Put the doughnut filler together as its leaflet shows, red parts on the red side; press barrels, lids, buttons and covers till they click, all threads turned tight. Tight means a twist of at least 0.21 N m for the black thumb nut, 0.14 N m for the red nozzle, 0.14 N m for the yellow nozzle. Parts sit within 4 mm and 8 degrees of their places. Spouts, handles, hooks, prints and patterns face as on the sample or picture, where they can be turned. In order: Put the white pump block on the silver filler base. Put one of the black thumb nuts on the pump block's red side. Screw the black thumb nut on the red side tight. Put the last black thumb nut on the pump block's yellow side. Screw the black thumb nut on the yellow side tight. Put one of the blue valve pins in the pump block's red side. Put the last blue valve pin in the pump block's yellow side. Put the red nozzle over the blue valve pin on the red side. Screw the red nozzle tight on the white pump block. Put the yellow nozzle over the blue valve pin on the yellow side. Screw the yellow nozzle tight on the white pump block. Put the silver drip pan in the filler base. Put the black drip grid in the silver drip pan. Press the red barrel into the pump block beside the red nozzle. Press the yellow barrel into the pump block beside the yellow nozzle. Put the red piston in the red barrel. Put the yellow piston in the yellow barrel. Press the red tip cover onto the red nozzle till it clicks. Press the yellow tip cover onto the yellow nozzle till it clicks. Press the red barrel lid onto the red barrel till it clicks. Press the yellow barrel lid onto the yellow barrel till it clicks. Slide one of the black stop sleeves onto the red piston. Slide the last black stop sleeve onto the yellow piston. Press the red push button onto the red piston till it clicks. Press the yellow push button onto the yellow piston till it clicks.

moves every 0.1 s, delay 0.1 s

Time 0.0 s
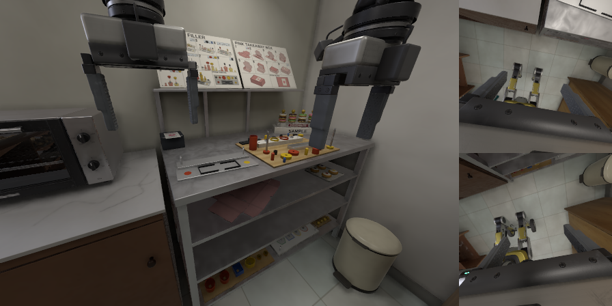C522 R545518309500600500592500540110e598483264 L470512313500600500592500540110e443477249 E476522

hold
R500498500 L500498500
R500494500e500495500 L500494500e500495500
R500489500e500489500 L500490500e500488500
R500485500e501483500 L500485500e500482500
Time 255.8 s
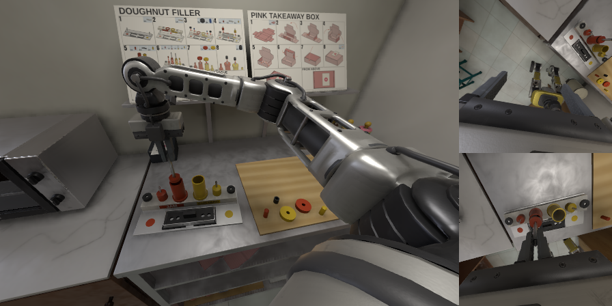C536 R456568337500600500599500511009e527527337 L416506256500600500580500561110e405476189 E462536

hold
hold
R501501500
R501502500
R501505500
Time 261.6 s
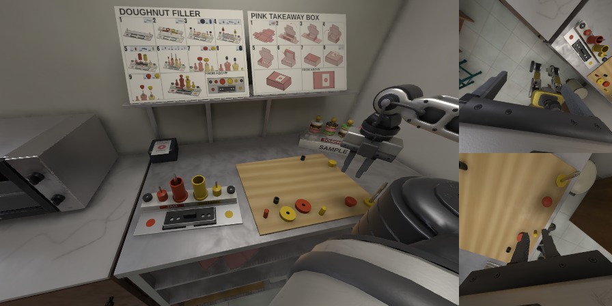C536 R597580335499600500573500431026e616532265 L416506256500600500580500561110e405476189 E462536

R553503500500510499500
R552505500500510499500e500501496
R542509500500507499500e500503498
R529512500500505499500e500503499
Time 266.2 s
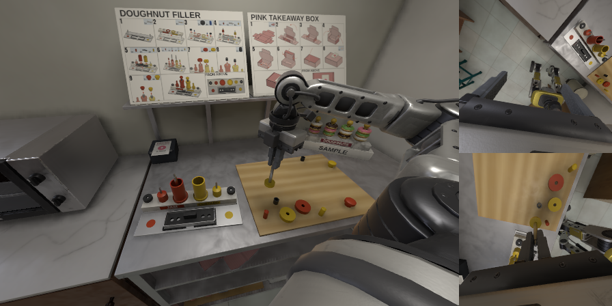C536 R527573337501600500559500420009e594532317 L416507256500600500580500561110e405477189 E462536

R448492501
R449492501
R449492501e453496526
R449493501e451494522
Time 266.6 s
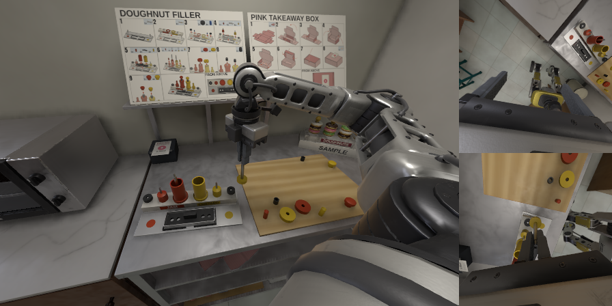C536 R504569338501600500559499419009e574531332 L416507256500600500580500561110e405477189 E462536

R449493501e451495518
R450494501e451495513 Le500501500
R452495501
R460497501
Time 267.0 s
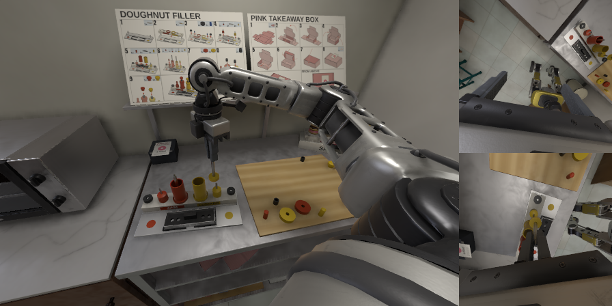C536 R482566338501600500559499419009e552529338 L416507256500600500580500561110e405477189 E462536

R471499501
R485504501
R495507501
R500507500
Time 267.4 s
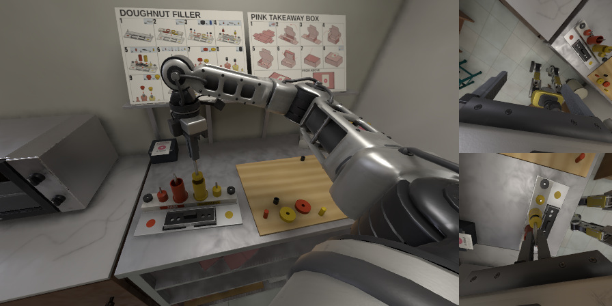C536 R474568339500600500559500419009e544529339 L416507256500600500580500561110e405477189 E462536

R501505500
R501503500
hold
hold
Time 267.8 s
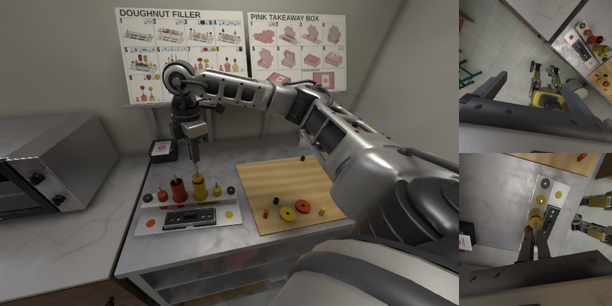C536 R474569339500600500559500420009e545530339 L416507256500600500580500561110e405477189 E462536

hold
R500501500
R500502500
R500505499
R500508499
R500514500
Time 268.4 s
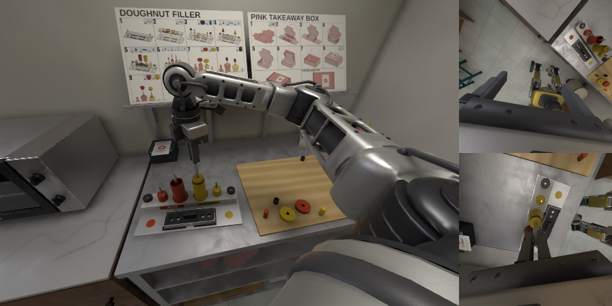C536 R474571338500600500559500420009e545531339 L416507256500600500580500561110e405477189 E462536

R500519500
R500525500
R500529500
R500530500
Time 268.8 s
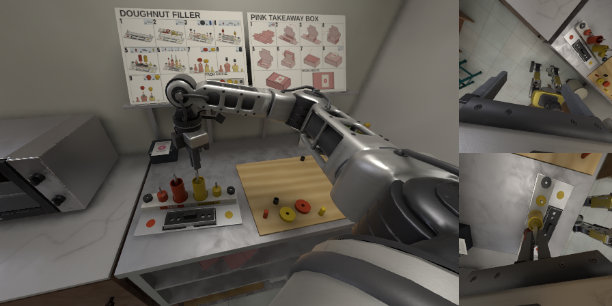C536 R474578339500600501559500420009e545534339 L416507256500600500580500561110e405477189 E462536

R500529500
R500524500
R500519500
R500515500
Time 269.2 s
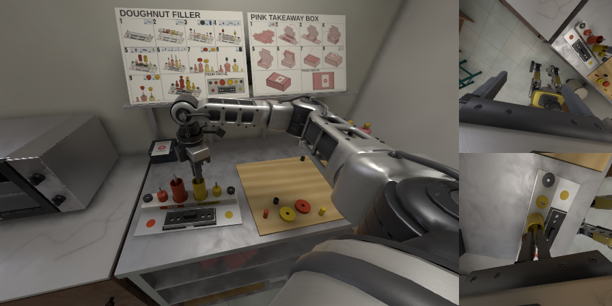C536 R474588339500600500559500420009e546538339 L416507256500600500580500561110e405477189 E462536

R500513500
R500511500
hold
hold
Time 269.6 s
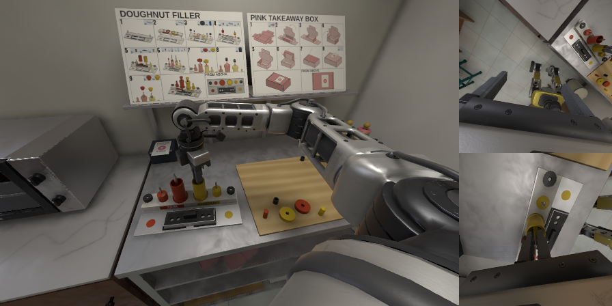C536 R474589339500600500559500420009e546539339 L416507256500600500580500561110e405477189 E462536

R500505500
R500501500
R500500499
R500500499500500500517
hold
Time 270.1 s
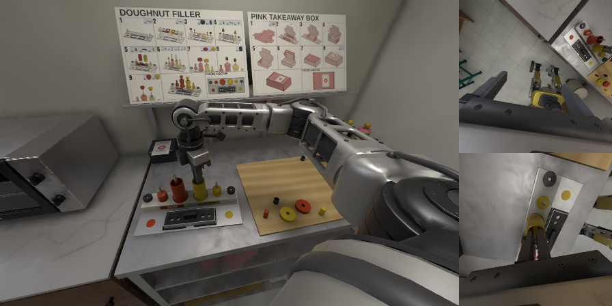C536 R474589338500600500559500420023e546538338 L416507256500600500580500561110e405477189 E462536

hold
hold
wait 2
R500488501
R502477500500499500500
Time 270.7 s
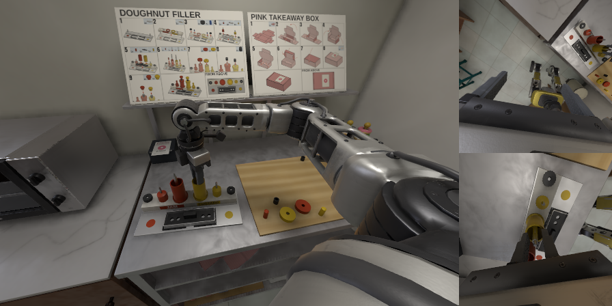C536 R474589338500600500559500420026e546538338 L416507256500600500580500561110e405477189 E462536

R512473497500497500500
R524476493500494500500
R534485490500492500500
R541496489500491500500
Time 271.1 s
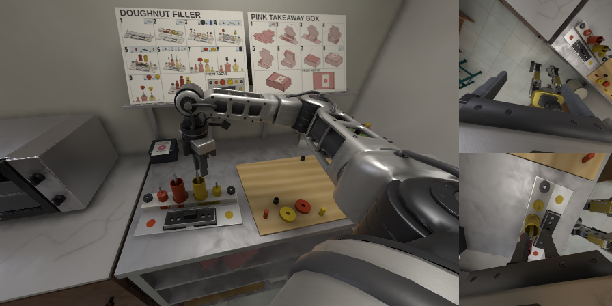C536 R481578337500600500565501424026e555534338 L416507256500600500580500561110e405477189 E462536

R544502489499491500500
R543504488499491500503
R542507488500490499500
R541509488500490499500
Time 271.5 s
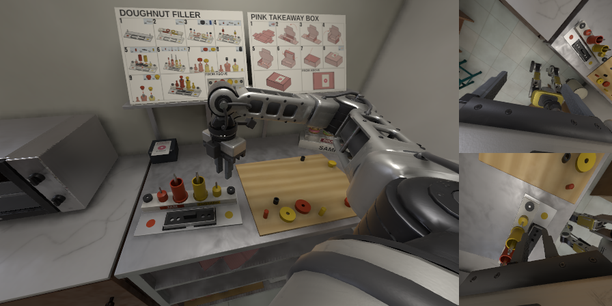C536 R500579331499600500575501433029e574535331 L416507256500600500580500561110e405477189 E462536

R541511489499491500500
R540514489499491500500
R537520489500491500500
R534525490500490499500
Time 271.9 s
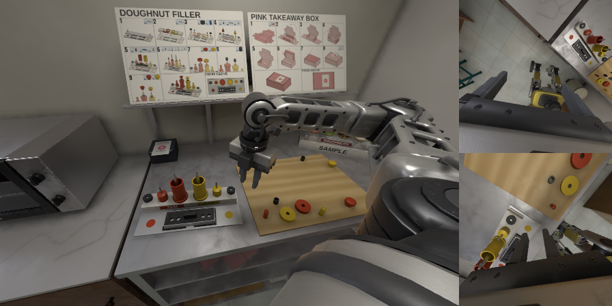C536 R518585326499600500583501445029e592534319 L416507256500600500580500561110e405477189 E462536

R528531493500490499500
R521535495500491500500
R512535497500493500500
R505530498500495500500
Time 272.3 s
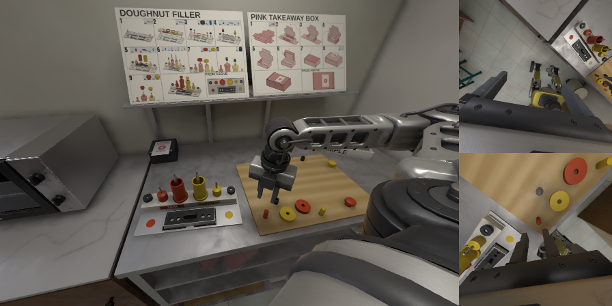C536 R529599323500600500590500457029e599533312 L416507256500600500580500561110e405477189 E462536

R501519499
R500509500
hold
hold
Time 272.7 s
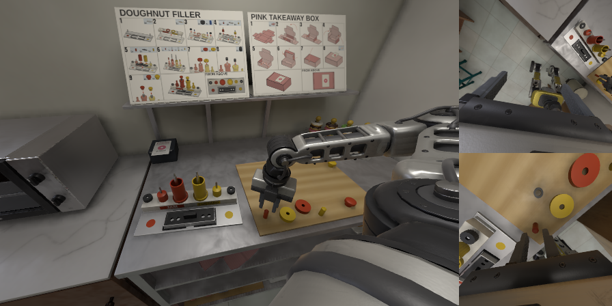C536 R530606323500600500592500460029e599534312 L416507256500600500580500561110e405477189 E462536

hold
R500507501
R500515501
R500519500
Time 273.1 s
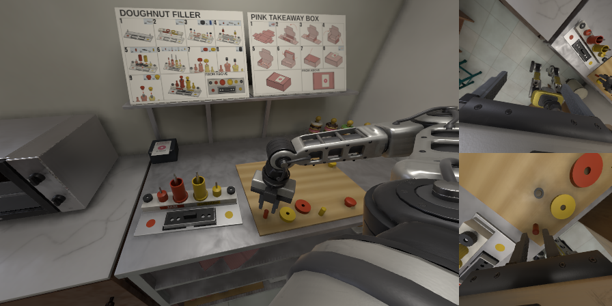C536 R530609323500600500592500460029e598534313 L416507256500600500580500561110e405477189 E462536

R500518500
R500513500
R500507500
R500503500
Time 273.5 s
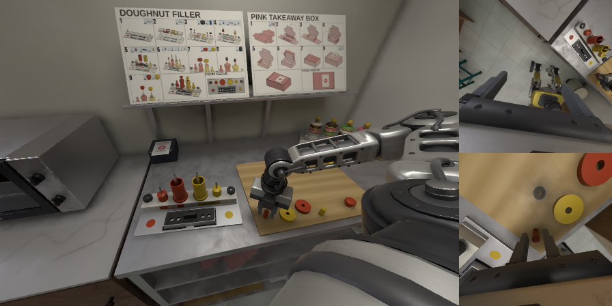C536 R530615323500600500592500460029e597536314 L416507256500600500580500561110e405477189 E462536

hold
hold
R500500500500500500471
hold
hold
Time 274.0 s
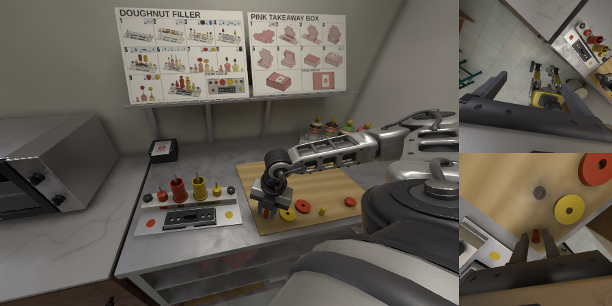C536 R530615323500600500592500460014e597536314 L416507256500600500580500561110e405477189 E462536

hold
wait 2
R495492500500499500500
R487484500500497500500
R472481501500495500500
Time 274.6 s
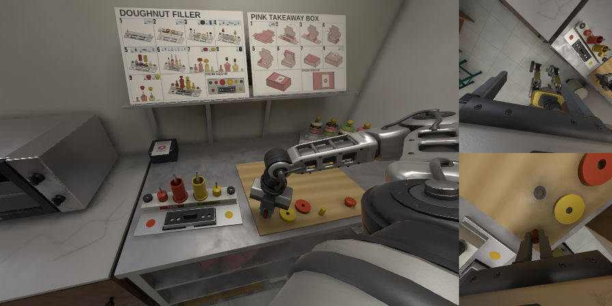C536 R528613323500600500592500461014e596536316 L416507256500600500580500561110e405477189 E462536

R459482501500494500500e468508529
R452483501500493500500
R451484502500492500500
R451485501500492500500
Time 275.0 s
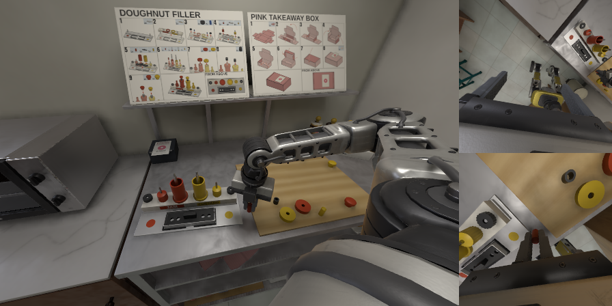C536 R510605324500600500596500470014e579540329 L416507256500600500580500561110e405477189 E462536

R451484501500492500500
R451485501500492500500
R451485501500492501500
R451485501500492501500
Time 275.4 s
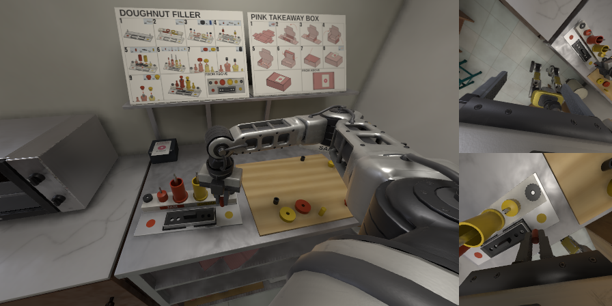C536 R489598324501600500598499482014e557541337 L416507256500600500580500561110e405477189 E462536

R450485501500492500500
R450485501500492500500
R451486501501493501500e452491499
R453487503501493501500
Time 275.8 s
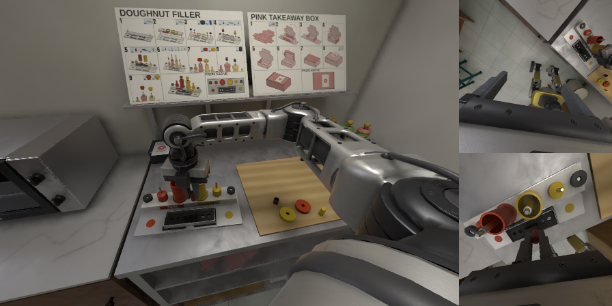C536 R467592325501600499600499494014e535539338 L416507256500600500580500561110e405476189 E462536

R456488506500492500500
R460491512500492500500
R464494518500493501500
R475498521500494501500
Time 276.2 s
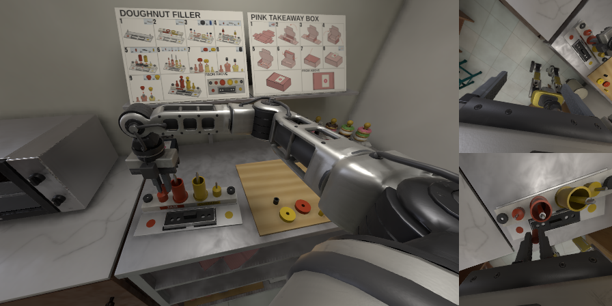C536 R448587328501600500600499506014e518536335 L416507256500600500580500561110e405477189 E462536

R486501520501495501500
R494505513
R499508504
R501508500
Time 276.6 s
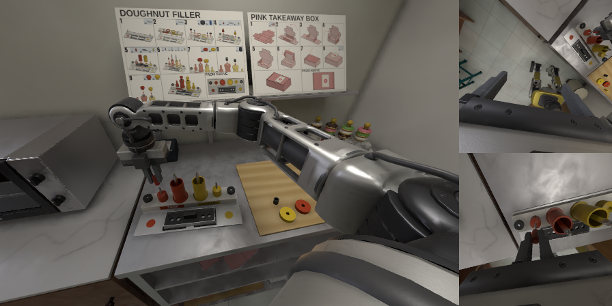C536 R442588335500600500599500512014e514537333 L416507256500600500580500561110e405477189 E462536

R500505500
R500503500
R500501500
hold
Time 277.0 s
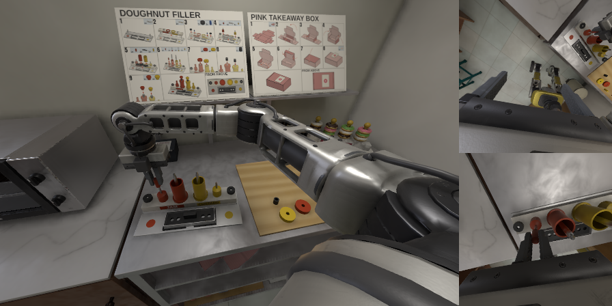C536 R442590335500600500599500512014e514537333 L416507256500600500580500561110e405477189 E462536

hold
R500501500
R500502500
R500505500
R500508500
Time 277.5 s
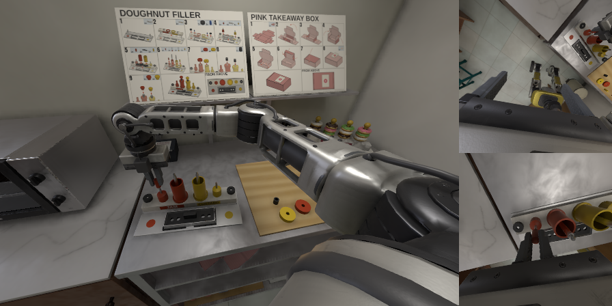C536 R442591335500600500599500512014e514538333 L416507256500600500580500561110e405477189 E462536

R500514500
R500518500
R500517500
R500514500
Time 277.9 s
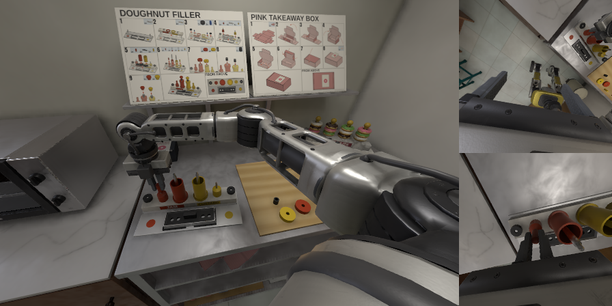C536 R442598335500600500599500512014e514541333 L416507256500600500580500561110e405477189 E462536

R500512499
R500516500
hold
R500516500
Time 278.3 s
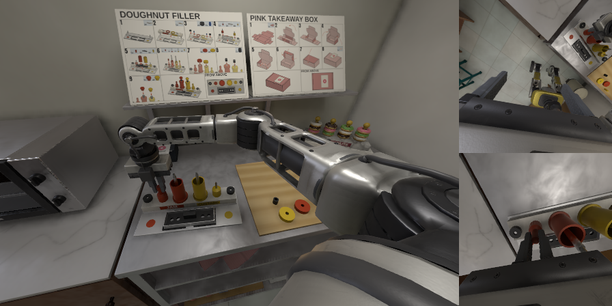C536 R442599336499600501599500512014e514542333 L416507256500600500580500561110e404477189 E462536

hold
hold
R500508500
R500502500
R500499500
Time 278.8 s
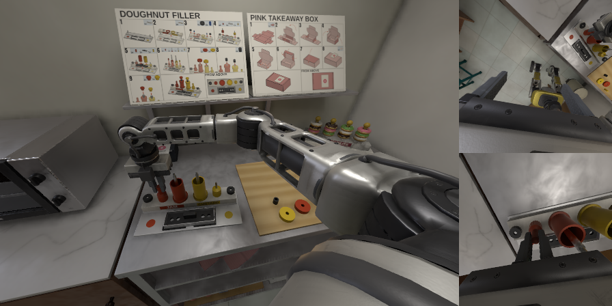C536 R442598335500600500599500512014e514541333 L416507256500600500580500561110e405477189 E462536

R500497500
R500496500
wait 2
R500498500
R500499500500500500513
R500500500
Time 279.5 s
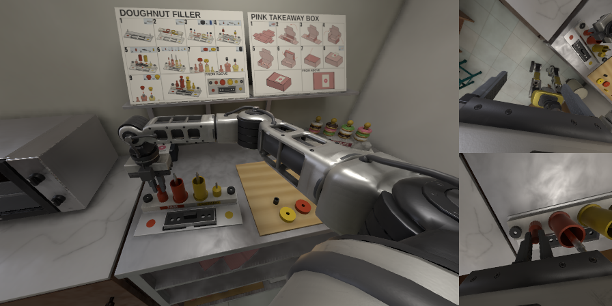C536 R442598335500600500599500512022e515541333 L416507256500600500580500561110e405477189 E462536

hold
hold
hold
hold
hold
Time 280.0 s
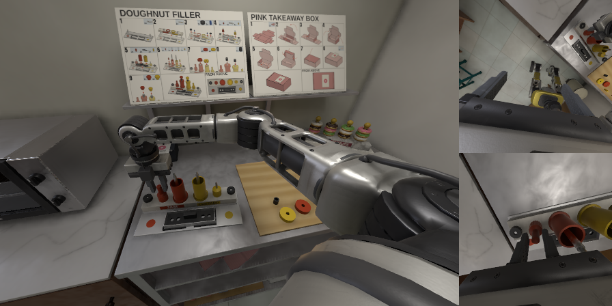C536 R442598335500600500599500512027e515541333 L416507256500600500580500561110e405477189 E462536

R500489499500501500500
R501477499
R504467500500503500500
R509463500500504500500
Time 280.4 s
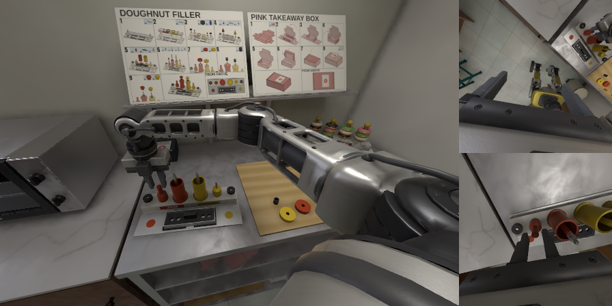C536 R443590335500600500600500509027e515537334 L416507256500600500580500561110e405477189 E462536

R517464499500505500500
R526470498499505500500
R535480498499505499500
R541491498500505499500
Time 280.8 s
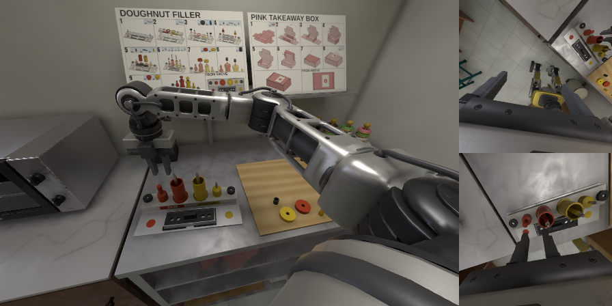C536 R454577334500600500600500502027e525532337 L416507256500600500580500561110e405477189 E462536

R546501497500505500500
R550507496500505500500
R552509496499505499500
R554509497499505499500
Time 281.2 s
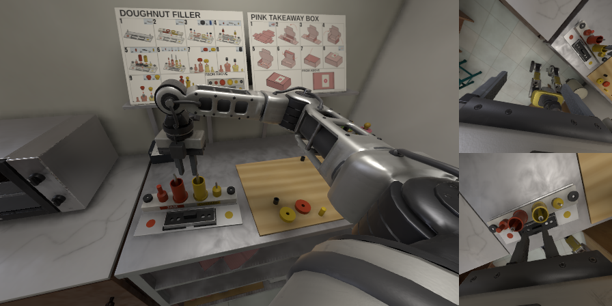C536 R475578332500600500600500494027e546533339 L416507256500600500580500561110e405477189 E462536

R554510497500505500500
R554510496500505500500
R555510496500505499500
R555509497499505499500
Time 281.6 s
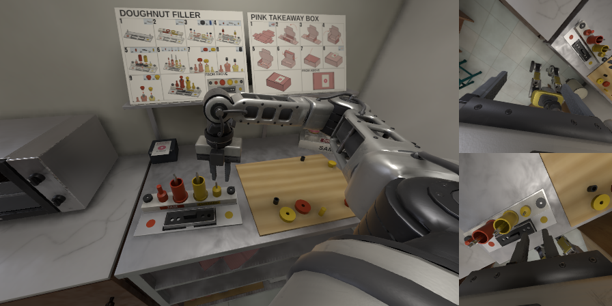C536 R499582331500600501599500486027e571535333 L416507256500600500580500561110e405477189 E462536

R554509497499505500500
R554509496500505500500
R554509496500505499500
R553509497500505499500
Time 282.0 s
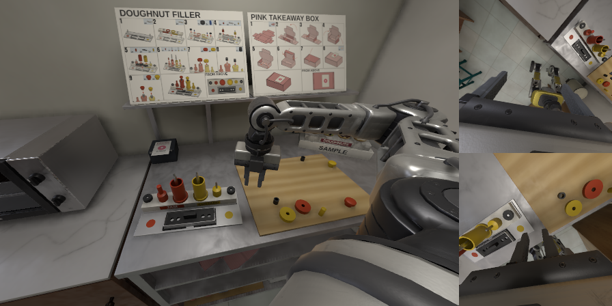C536 R523586329500600500598500479027e594533317 L416507256500600500580500561110e405477189 E462536

R552509497500505500500
R551509496500505500500e535493449
R550510496500505499500
R549510497500505499500
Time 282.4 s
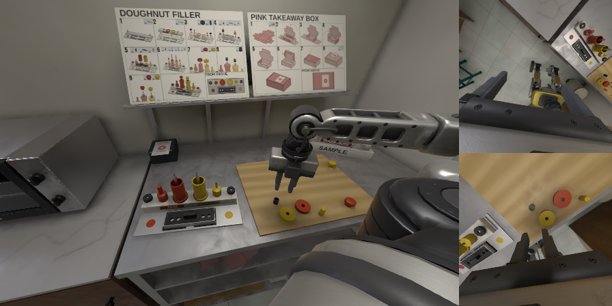C536 R545590328500600500596501472027e610530295 L416507256500600500580500561110e405477189 E462536

R550511497499505500500
R550513497500505500500
R549515497500505499500
R545518497500505499500e504496468
